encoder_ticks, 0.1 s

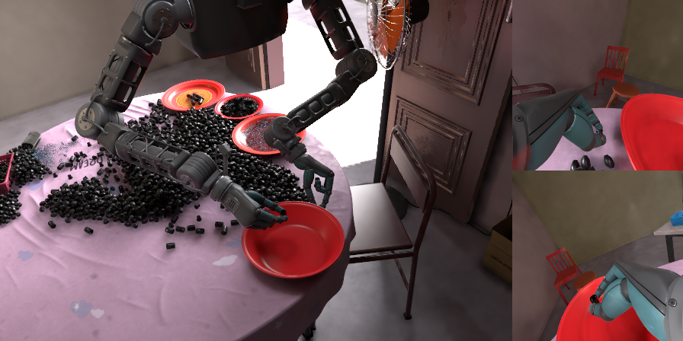R joints 0 47 -19 108 50 -24 63, 550 -218 113, 28 80 -53, 94 -34 0, 3, tips 15 34 124, 16 60 125, 7 45 65, -10 42 58. L joints 42 8 -86 89 -7 -92 148, 501 -65 24, 48 -34 -80, -59 -81 -1, 3, tips 15 -32 125, 16 -55 126, 6 -45 62, -10 -43 56. Torso joints 331. Base. Camera 1154 -585 807, -70 36 -62, 52 85 -9
2046,2586,1829,3275,2612,1775,2765,3,15,34,124,16,60,125,7,45,65,-10,42,58,2525,2143,1067,3056,1964,1001,3737,3,15,-32,125,16,-55,126,6,-45,62,-10,-43,56,331,0,0,2048

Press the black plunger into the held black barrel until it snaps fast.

2046,2585,1828,3274,2611,1776,2764,0,16,39,122,16,55,123,7,45,65,-10,43,57,2524,2144,1060,3047,1964,1009,3745,0,16,-45,121,18,-42,121,6,-45,62,-10,-42,56,331,0,0,2048
